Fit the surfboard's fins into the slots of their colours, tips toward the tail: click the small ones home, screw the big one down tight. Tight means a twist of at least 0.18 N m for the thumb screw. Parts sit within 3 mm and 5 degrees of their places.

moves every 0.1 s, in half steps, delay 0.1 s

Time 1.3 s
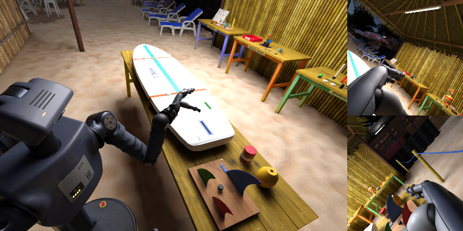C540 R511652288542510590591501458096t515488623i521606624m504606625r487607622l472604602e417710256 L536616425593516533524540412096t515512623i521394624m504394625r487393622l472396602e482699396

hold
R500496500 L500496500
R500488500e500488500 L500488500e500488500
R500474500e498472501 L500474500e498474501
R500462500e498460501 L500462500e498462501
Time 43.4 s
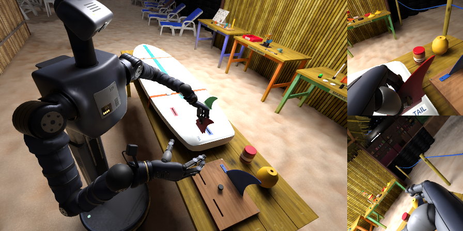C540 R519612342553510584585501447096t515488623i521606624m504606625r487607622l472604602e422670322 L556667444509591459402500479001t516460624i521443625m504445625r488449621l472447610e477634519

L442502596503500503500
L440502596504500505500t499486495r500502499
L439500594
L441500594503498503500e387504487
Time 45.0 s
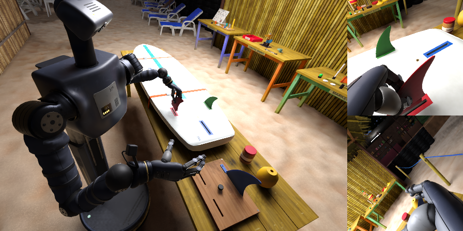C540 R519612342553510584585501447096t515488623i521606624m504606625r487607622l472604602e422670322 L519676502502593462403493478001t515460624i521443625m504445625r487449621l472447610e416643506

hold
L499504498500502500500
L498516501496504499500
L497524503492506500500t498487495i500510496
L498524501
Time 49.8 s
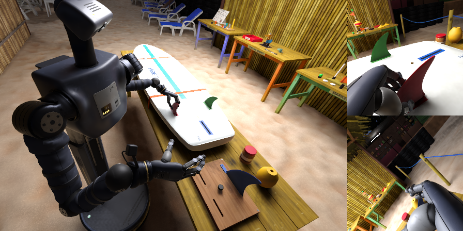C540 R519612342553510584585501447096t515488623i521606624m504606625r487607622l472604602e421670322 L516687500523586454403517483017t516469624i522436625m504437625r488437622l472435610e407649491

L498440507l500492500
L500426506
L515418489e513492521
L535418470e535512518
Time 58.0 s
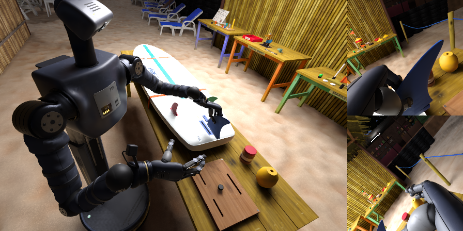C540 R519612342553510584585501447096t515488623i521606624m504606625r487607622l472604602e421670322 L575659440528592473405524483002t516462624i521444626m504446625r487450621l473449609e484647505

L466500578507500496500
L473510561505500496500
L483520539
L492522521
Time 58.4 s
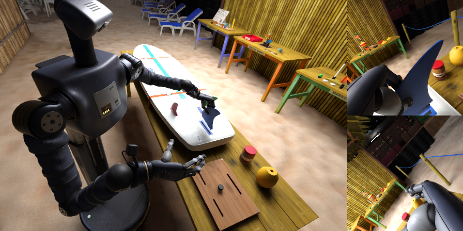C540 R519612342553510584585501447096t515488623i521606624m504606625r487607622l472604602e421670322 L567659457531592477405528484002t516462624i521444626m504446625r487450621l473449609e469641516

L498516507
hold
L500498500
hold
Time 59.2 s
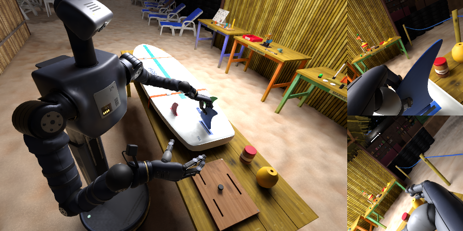C540 R519612342553510584585501447096t515488623i521606624m504606625r487607622l472604602e421670322 L567664460534592478406531485002t516462624i521444626m504446625r487450621l473449609e464643516

L499520498
L501514497
L500510494e501504497
L499504490t500486495i500510496m500503499r500501500e503504497
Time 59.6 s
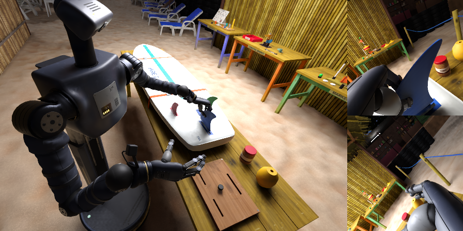C540 R519612342553510584585501447096t515488623i521606624m504606625r487607622l472604602e421670322 L566668460536591480407534486002t516462624i521444626m504446625r487450621l473449609e462646514

L498500486e505506494
L500498485e508506493
L504500486497498505500e516502497
L517500495492498513500
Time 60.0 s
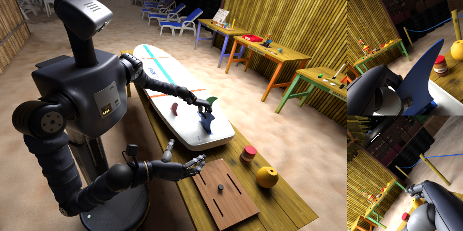C540 R519612342553510584585501447096t515488623i521606624m504606625r487607622l472604602e421670322 L566669457536591480407534486002t516463624i521444625m504446625r487449622l473449609e463647513

L528500504488498521500
L531500513484498522500
L527504519481498521500
L515506521480500510500
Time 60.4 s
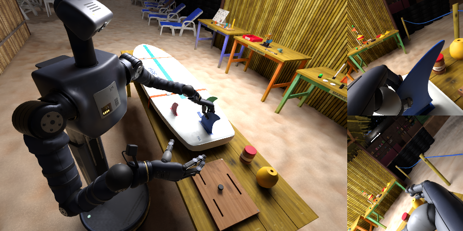C540 R519612342553510584585501447096t515488623i521606624m504606625r487607622l472604602e421670322 L571670457525593473404520482002t516463624i521444625m504446625r487449622l473449609e471644514

L502510518483500499500
L494516514
L494518508
L499518503
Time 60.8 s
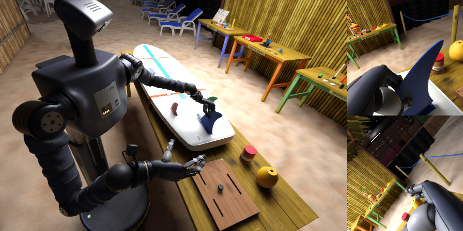C540 R519612342553510584585501447096t515488623i521606624m504606625r487607622l472604602e421670322 L572672461521590462403514479002t516463624i521444625m504446625r487449622l473449609e469643515

L498520501
L500510500
L498504501
L498504501500500500500
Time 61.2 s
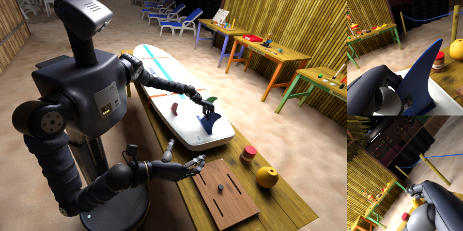C540 R519612342553510584585501447096t515488623i521606624m504606625r487607622l472604602e421670322 L572675461522590462403515479002t516462624i521444625m504446625r487449622l473449609e468644514

hold
L500504500t499489496i499507497m500502499
Lt500496499i500503499m500501500
L500502500t500501500i500499500m500499500r500499500l500499500
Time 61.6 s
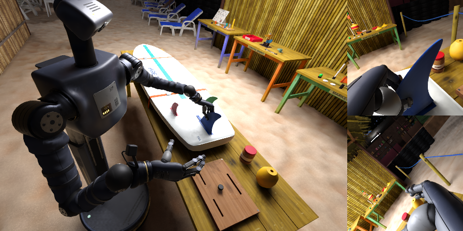C540 R519612342553510584585501447096t515488623i521606624m504606625r487607622l472604602e421670322 L572675461522590462403515479002t516462624i521444625m504446625r487449622l473449609e468644514

L500500500t500502500i500498500m500498500r500498500l500498500
Lt500503500i500497500m500496500r500496500l500496500
L500498500t500504500i500496500m500495500r500495500l500495500
L499494503t499512500i500489500m500487500r500487500l500487500
L495486510t499513500i500488500m500486500r500483500l499483501
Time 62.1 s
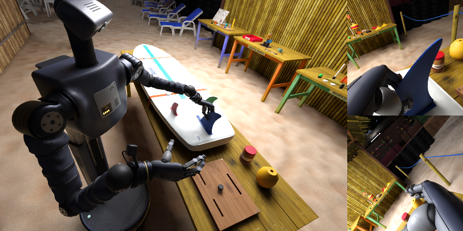C540 R519612342553510584585501447096t515488623i521606624m504606625r487607622l472604602e421670322 L572675461522590462403515479010t516466624i521440625m504442625r487446622l473445609e468644514

L490474522l500488501
L485458534r500491500l500490500
L483446541
L483446541
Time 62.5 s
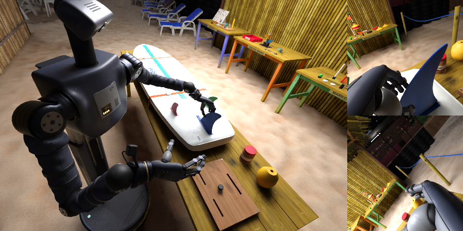C540 R519612342553510584585501447096t515488623i521606624m504606625r487607622l472604602e421670322 L570670466522590462403515479035t515478624i521428625m504428625r487429622l472429610e465640518

L485454534
L492472521
hold
hold
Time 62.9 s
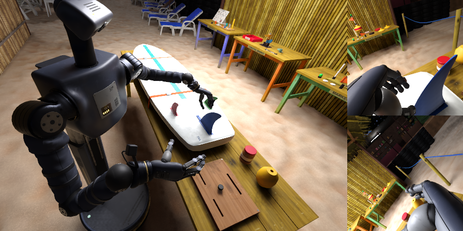C540 R519612342553510584585501447096t515488623i521606624m504606625r487607622l472604602e421670322 L567660473522590462403515479036t515479624i521428626m504428625r487427622l472425609e462635521

hold
Lt500501500i499498500
Lt500508502i498490502m501509495r500506498l500501500
Lt500519502i497478501m501524477r501519487l503515496
Lt500527499i495472498m502525462r502530467l507533480
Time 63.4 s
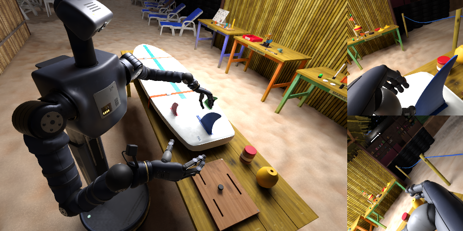C540 R519612342553510584585501447096t515488623i521606624m504606625r487607622l472604602e421670322 L567660473522590462403515479038t515481625i521425626m504430624r487428621l472425609e462635522

Lt501525497i496477496m503516462r503526453l506533462
Lt500516497m502505476r501511462l505518460
Lm500501488r501502479l501504472
Lm500501494l500500490
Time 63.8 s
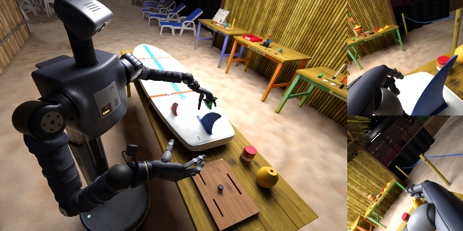C540 R519612342553510584585501447096t515488623i521606624m504606625r487607622l472604602e421670322 L568660473522590462403515479070t515511623i516395624m506456581r490460574l479462573e462635521

Lm500501496
Lr500500498l500500498
Lm500500499
hold
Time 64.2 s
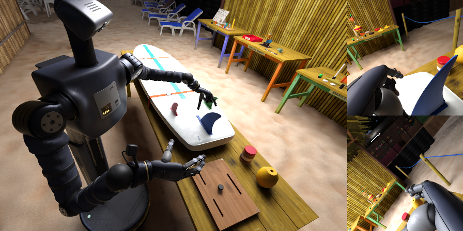C540 R519612342553510584585501447096t515488623i521606624m504606625r487607622l472604602e421670322 L567660473522590462403515479072t515513623i516394623m506457575r490460566l479461561e462635521

Ll500500499
L499492498t500494502i499512502
L499474498503502501500t500488502i499519502
L500454492505504503500e521472514
L499438475507504502500t500489500i500512500e531462518
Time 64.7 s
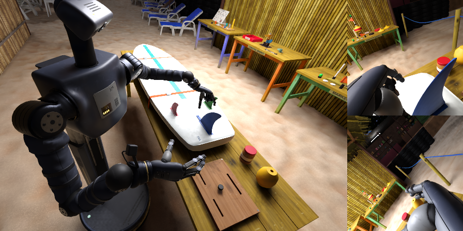C540 R519612342553510584585501447096t515488623i521606624m504606625r487607622l472604602e421670322 L567656473521591463403515480056t515504625i515409626m506457574r490460566l479461560e463634522

L496432453507506502500t500491499i500511500
L493446423508508504500t500491499i500512500
L492470408508508504500t500489500i500506500
L494490420507506502500t500488500i500505500
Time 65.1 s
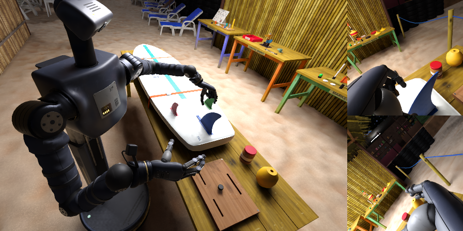C540 R519612342553510584585501447096t515488623i521606624m504606625r487607622l472604602e421670322 L566645460518593467402513486037t515492624i515423626m506457574r490460566l479461560e472625525

L494504439505504503500t500494500i500501500e551438503
L495510449504504501500i501507499m500500499l500499499e548434500
L493510452504504501500t500498500i500502500m500499500e544450495
L495510451503504501500t500496500m500499500e540496481
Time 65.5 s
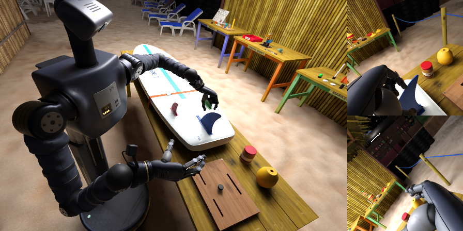C540 R519612342553510584585501447096t515488623i521606624m504606625r487607622l472604602e422670322 L565646447516594471401513489027t515484624i515428625m506457574r490460566l478461560e485612525

L497512451503502503500t500499500i500499500m500500501e537552465
L498516448505504503500t501494499i501507499m500500499r500500499e534580456
L498516446504506501500t500499500i500501500m500501500r500500501
L500520433505506503500t500494499i500504499m500500499r500500499
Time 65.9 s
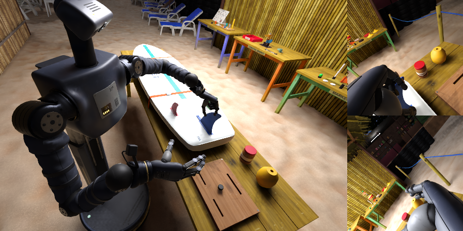C540 R519612342553510584585501447096t515488623i521606624m504606625r487607622l472604602e421670322 L564648437513596474401512492021t515480624i516430625m506456574r490460565l478461559e493619519

L502526411508506504500t499500500i499496500m500500501r500500501
L507530393509508503500t500501500
L514532389509508503500t500502501
L518530390509508503500
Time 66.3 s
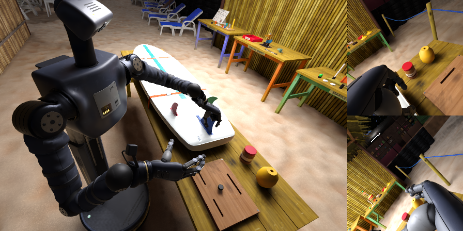C540 R519612342553510584585501447096t515488623i521606624m504606625r487607622l472604602e421670322 L565654418510597479400510498022t515479624i515428625m506456574r490460566l478461559e503635501

L521530393509508503500
L525532394509508501500
L532534394509508501500
L535538397509508503500
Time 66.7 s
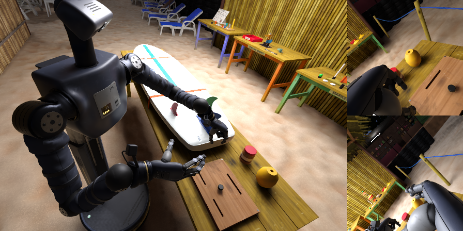C540 R519612342553510584585501447096t515488623i521606624m504606625r487607622l472604602e421670322 L570661395506599485400507505023t515480625i515427625m506456575r490460566l478461559e513643477

L535546403509508503500e523496405
L533560412509508501500e515496414
L529576424509508501500
L523588438507506502500
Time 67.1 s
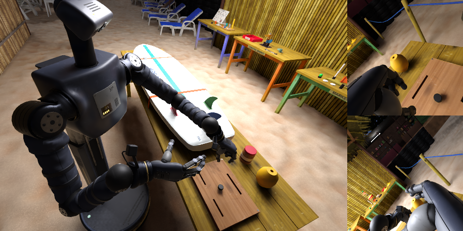C540 R519612342553510584585501447096t515488623i521606624m504606625r487607622l472604602e421670322 L577672374503600493401504511023t515480625i515427625m506456575r490460566l478461559e518643455

L519596454507506502500
L514592471507506502500
L508582485505504503500
L503566495503502501500
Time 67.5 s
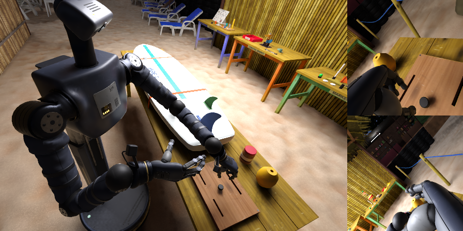C540 R519612342553510584585501447096t515488623i521606624m504606625r487607622l472604602e421670322 L580691365501600499401501516023t515480625i515427625m506456575r490460566l478461559e517644442

L500548500
L500530500
hold
hold
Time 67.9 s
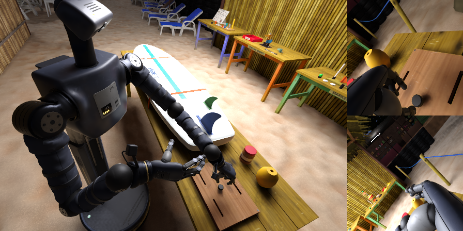C540 R519612342553510584585501447096t515488623i521606624m504606625r487607622l472604602e421670322 L581700365500600500401500517023t515480625i515427625m506456575r490460566l478461559e514646438

hold
L501516502t500496499i500501500
L501534502t501492499i501506500m500500498r500500498l501500499
L498544501500502500500t500497499i500501500m500500499r500500499l501500500
L500542500t500502500m499500500r500499500e496502493
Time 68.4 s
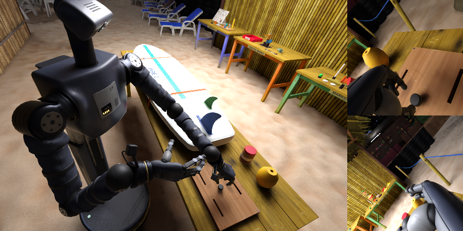C540 R519612342553510584585501447096t515488623i521606624m504606625r487607622l472604602e421670322 L581704365500600500401500517019t515476624i515429625m506456574r490460566l479461559e513647438

L500534500m500500501r500500501
L500522500m500500501
L498512501
hold
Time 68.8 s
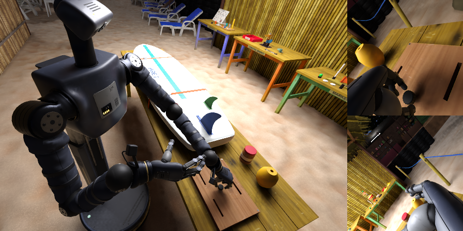C540 R519612342553510584585501447096t515488623i521606624m504606625r487607622l472604602e421670322 L581711365500600500402500518020t515478624i515428625m506456574r490460566l479461559e512648436

L500500500
hold
Lt500497500i500503500
Lt500496500
Li500504500
Lt500497500i500503500
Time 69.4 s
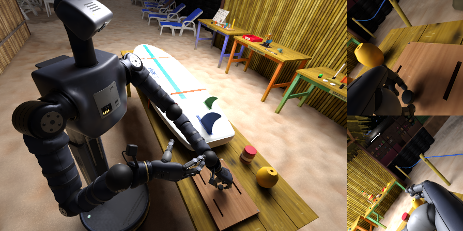C540 R519612342553510584585501447096t515488623i521606624m504606625r487607622l472604602e421670322 L581712365500600500402500518017t515476624i515430625m506456574r490460566l479461559e512648436

Lt500497500i500504500
hold
Lt500499500i500501500
Lt500494499i501506499m500500498r500500498l500500499
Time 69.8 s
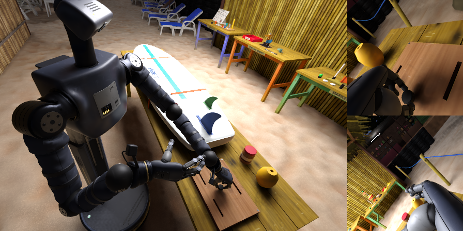C540 R519612342553510584585501447096t515488623i521606624m504606625r487607622l472604602e421670322 L581712365500600500402500518014t515473624i515432625m506456574r490460566l479461559e512648436

Lt501489497i502511497m500500497r500500497l500500497
Lt501487496i502513496m500500497
Lt501486496i501514496m500500497r500500497l500500497
Lt501487497m500500497r500500497
Li501513497m500500497r500500497l501499498
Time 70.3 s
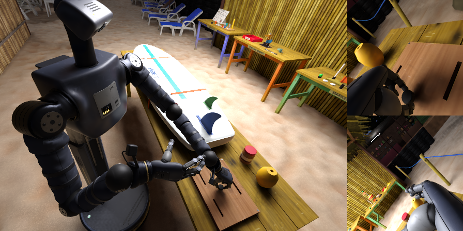C540 R519612342553510584585501447096t515488623i521606624m504606625r487607622l472604602e421670322 L581712365500600500402500518012t515472624i516434625m506456571r490460563l479460556e512648436

Lm500500497r500500497l501499498
hold
L500498500m500500497r500499497l500500498
L500488500
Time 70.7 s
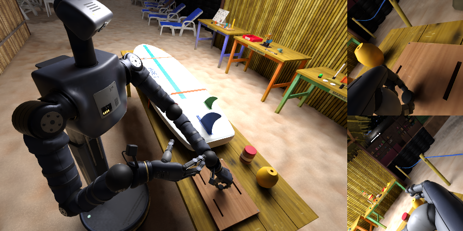C540 R519612342553510584585501447096t515488623i521606624m504606625r487607622l472604602e421670322 L581712365500600500402500518012t515472624i515434625m507456567r491460559l479459554e512648436

L500474500m500500497l500499498
L500458500
L501442502m500499498r499499499l500499499
L498424507
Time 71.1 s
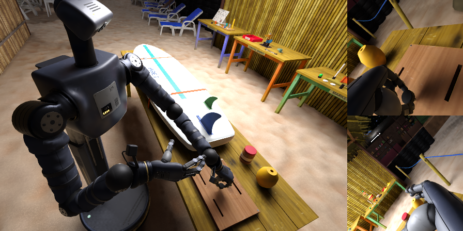C540 R519612342553510584585501447096t515488623i521606624m504606625r487607622l472604602e421670322 L581707365500600500402500518012t515472624i515434625m507456564r491459557l479459551e513647438

L493410517
L488406535501496502500t500487497r500498499e519484548
L481410552501494502500e518486559
L475420568500492500500e509492570
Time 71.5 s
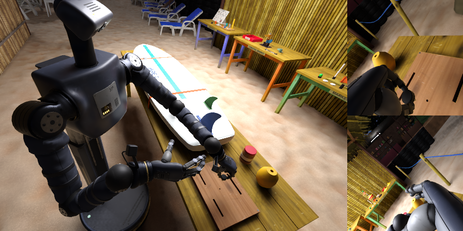C540 R519612342553510584585501447096t515488623i521606624m504606625r487607622l472604602e421670322 L579689369500600500401500517012t515472624i515434625m507455563r490458556l478458551e517645445

L469434583500490500500e500496575
L466450592501488502500e492498582
L463462597501486502500e487498586
L463472602501486502500
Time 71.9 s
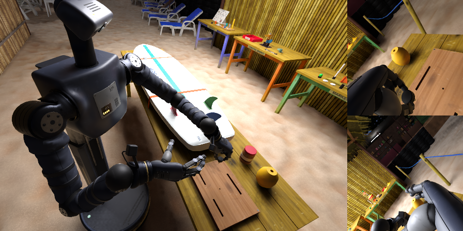C540 R519612342553510584585501447096t515488623i521606624m504606625r487607622l472604602e421670322 L573674385501600499400501510012t515472624i515434625m507455563r490457556l478458551e517644461

L466476605501488502500
L468478606501488502500
L470478606502488499500
L475478606502486499500
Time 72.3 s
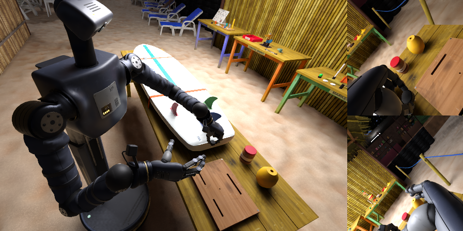C540 R519612342553510584585501447096t515488623i521606624m504606625r487607622l472604602e421670322 L566668407501600499400501500012t515472624i515434625m507455563r490457556l478458551e512642480

L479478607501486502500
L483478608501488502500e463448595
L488478609500488500500
L490478610500488500500
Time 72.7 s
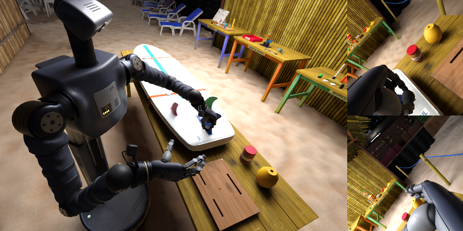C540 R519612342553510584585501447096t515488623i521606624m504606625r487607622l472604602e421670322 L561663430501600500400501491012t515472624i515434625m507455563r490457556l478458551e504635500

L494478609501488502500
L498478607501488502500
L501480604502488499500
L503486597502488499500
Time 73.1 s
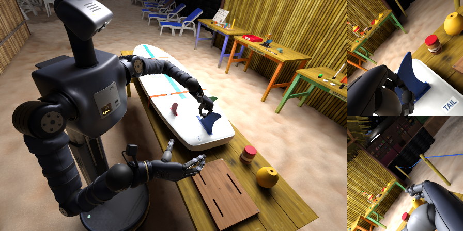C540 R519612342553510584585501447096t515488623i521606624m504606625r487607622l472604602e421670322 L560658454501600500402501482012t515472624i515434625m507455563r490457556l478458551e494615519

L505494591500490500500e478300515
L505510591500488500500e480348496
L505532597500486500500
L503558585500488500500
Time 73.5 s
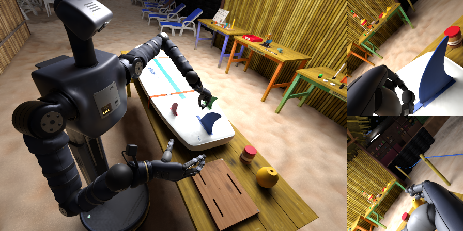C540 R519612342553510584585501447096t515488623i521606624m504606625r487607622l472604602e421670322 L561658474501600500404501473012t515472624i515434625m507455563r490457556l478458551e488578525

L503576564499488498500
L502584539502490499500
L500578521502492499500
L500560508
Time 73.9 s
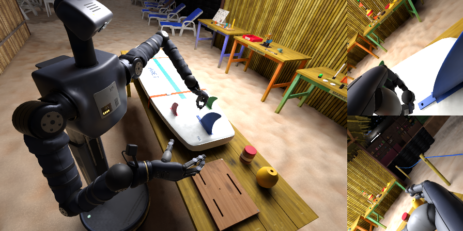C540 R519612342553510584585501447096t515488623i521606624m504606625r487607622l472604602e422670322 L561673488501600500406501465012t515472624i515434625m507455563r490457556l478458551e488580525

L499542503
L498526501
hold
L500502500
